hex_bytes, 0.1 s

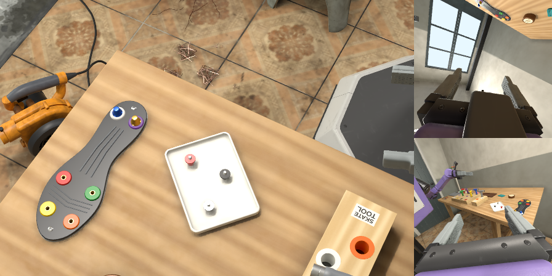R -17 762 903, 20 7 -98, -98 0 -20, 94. L 194 674 400, -97 14 21, -19 14 -97, 94. Camera 1738, -3 87 49, 100 3 0

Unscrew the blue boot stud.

8008008008008008000007FD7AA90A7DD8F188C000
